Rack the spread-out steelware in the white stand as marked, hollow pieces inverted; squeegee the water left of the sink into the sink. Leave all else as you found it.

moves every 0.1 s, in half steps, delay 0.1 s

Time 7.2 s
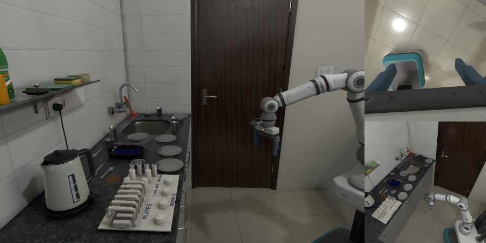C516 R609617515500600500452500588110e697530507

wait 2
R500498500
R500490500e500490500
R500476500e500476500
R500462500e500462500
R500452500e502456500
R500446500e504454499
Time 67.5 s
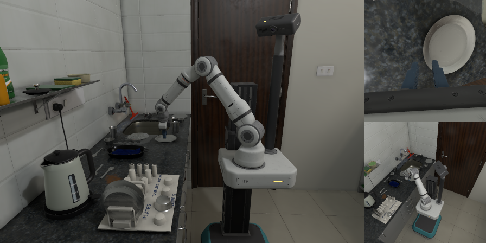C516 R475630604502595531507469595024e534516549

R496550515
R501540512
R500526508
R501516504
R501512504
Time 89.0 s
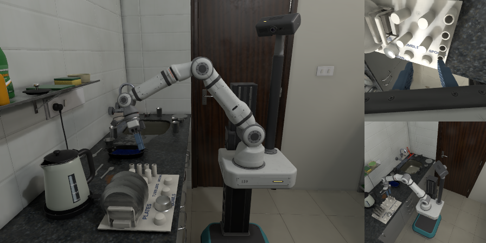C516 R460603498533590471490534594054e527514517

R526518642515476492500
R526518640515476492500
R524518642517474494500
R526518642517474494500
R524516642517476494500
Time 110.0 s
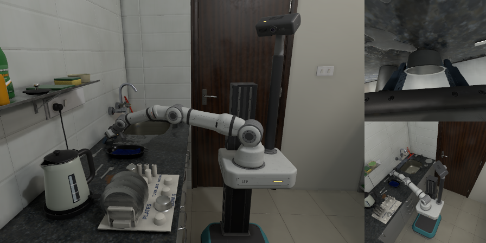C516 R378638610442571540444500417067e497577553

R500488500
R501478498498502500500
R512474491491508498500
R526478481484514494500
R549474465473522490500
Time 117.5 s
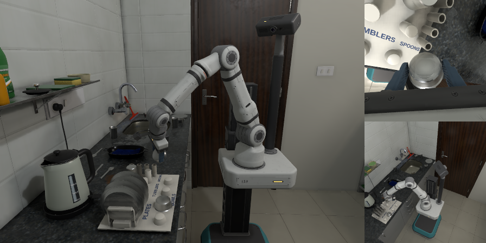C516 R478607480487591540462458583062e553502494

R511494361478528546500
R512506363478528546500
R510516366478530546500
R510528374478530546500
R509538385478528546500
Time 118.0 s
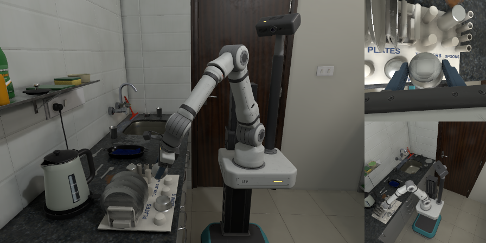C516 R481608444458585531504468595062e557505480

R508550397480526546500
R507556410480526546500
R505560429481524542500
R504558448484520535500
R503544468489514523500
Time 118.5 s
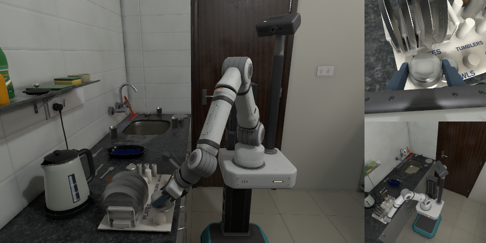C516 R483622420434569530535492593062e556518458

R502528483493508514500
R501512494
hold
hold
hold
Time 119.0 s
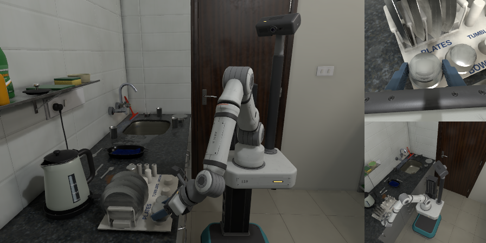C516 R483627416429564531540500592062e555521454

R495502505500502500500
R492508510
R494522508
R497532505
R498530500
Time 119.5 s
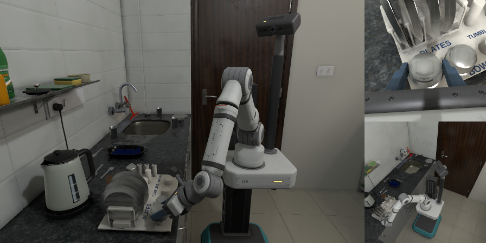C516 R482630418430564531541500591062e553524452

R500522500
hold
hold
hold
R500500502500500500510
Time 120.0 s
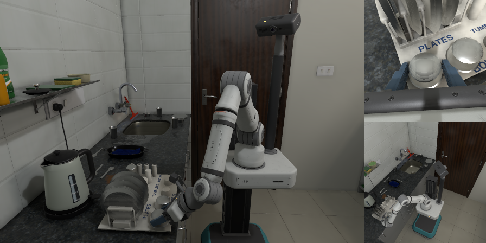C516 R482634418430564532541500591062e553525451

R500500502500500500509
hold
hold
R503496497
R513488493
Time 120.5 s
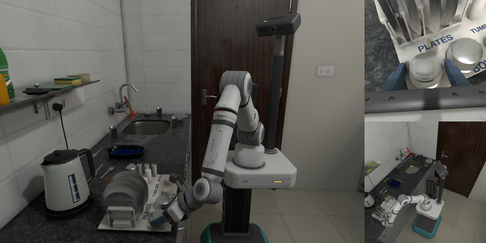C516 R482634418430564532541500591071e553525451

R522472490
R529458491501500498500
R520438499504496493500
R502420516511492487500
R480406536516488480460
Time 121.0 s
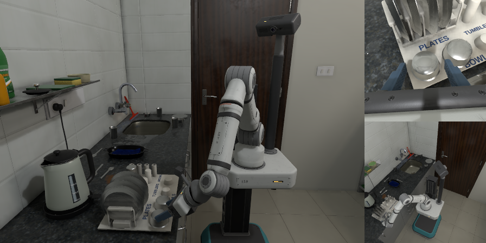C516 R487623417431565532539496592071e558517458

R464402554518486473460
R451408568521484468460
R441420580522482464465
R434438590521480460500
R427456598517478459500
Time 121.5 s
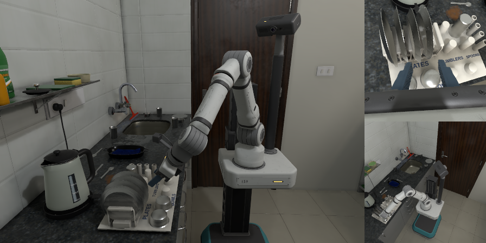C516 R476599434447577535520471594039e556506477

R424474601515478459500
R424488601511476460500
R424502601507474461500
R422512603503472462500
R422520601501470463500
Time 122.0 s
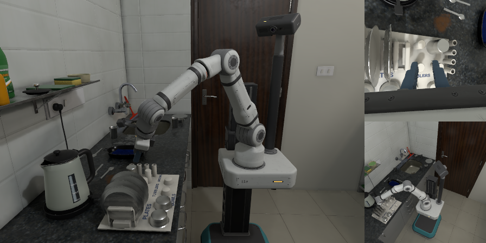C516 R455595461470589534486461591026e543508488

R423530599498466466500
R425536597492464469500
R426542594487462472500
R426548592484458475500
R425554590483454480500
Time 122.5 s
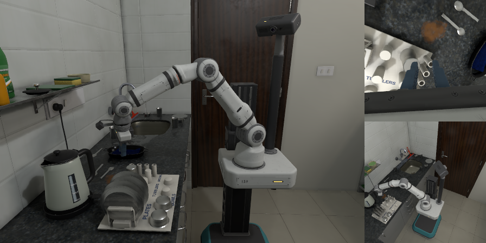C516 R435604486490597520448477582026e523519500

R428558585480450484500
R433562578477446489500
R439560570476444496500
R445558561478444501500
R456550548480448503500
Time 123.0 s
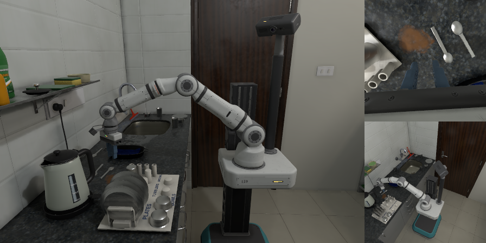C516 R416620507497600497414499551026e506536514

R469542534483456504500
R479530522487466505500
R488516511491478506500
R495508503495490503500
R499502502
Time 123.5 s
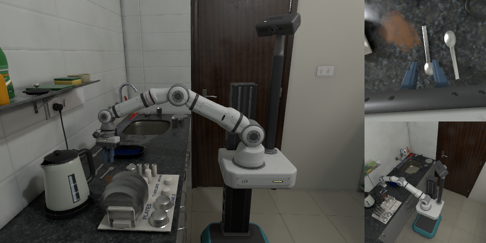C516 R410629514496598483402500521026e501545521

R500500502500500500500
R500500500
hold
R498510499
R494526499502498500500
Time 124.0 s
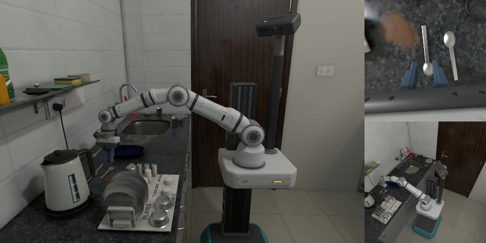C516 R410629515496598482402500521026e501546521

R493542498
R495552495
R497546497
R500532498
R500518498
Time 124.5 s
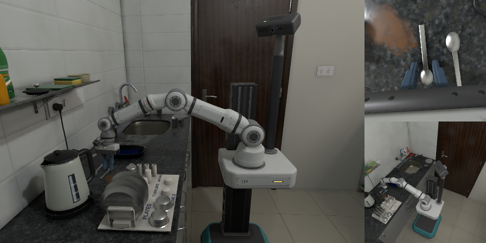C516 R408640514497599483402500520026e498552520

hold
hold
R500502500500500500474
hold
hold
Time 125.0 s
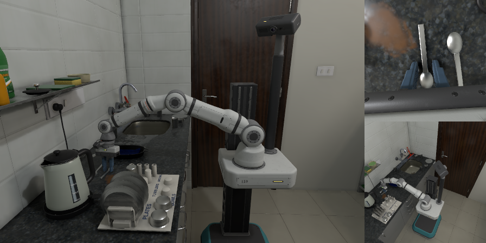C516 R409641514497599483402500520019e497552520

hold
hold
hold
hold
hold
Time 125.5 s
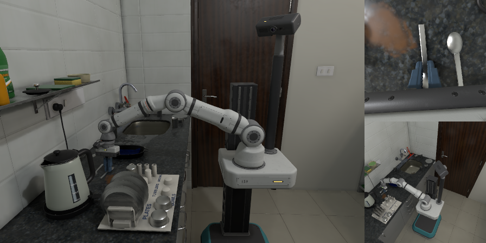C516 R408641514497599483402500520009e497552520

R500488500
R502472500500502500500
R510462500501508494500
R523462501501514485500
R537466499502524473500
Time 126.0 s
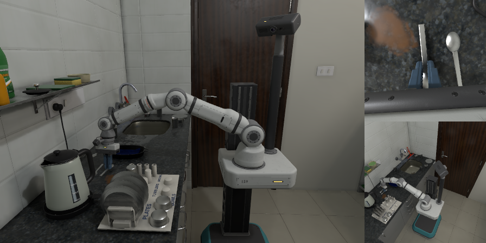C516 R410636514499599484403503524009e499549520

R553468497502534465500
R563468495500540459500
R566462494500542457500
R568460494501544454500
R570458491501544452500
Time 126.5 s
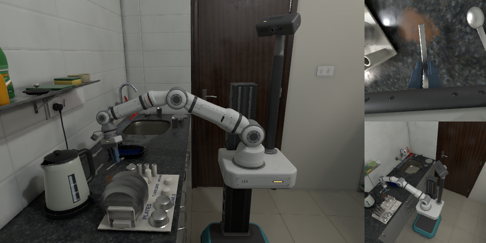C516 R425626513526594480422533554009e499548521

R567458490501544452500
R566458490501544454500
R563458487501542454500
R560458485499542455500
R554460485499544455500
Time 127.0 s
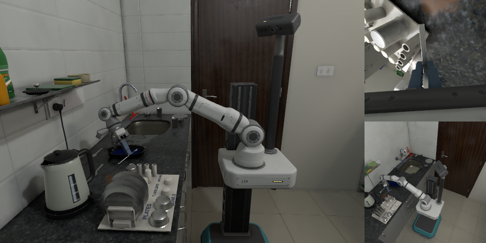C516 R442615510552578466468555577009e501545524

R550460484501544454500
R543462481501544454500
R536466481501544454500
R529470483501544454500
R522472482499542455500
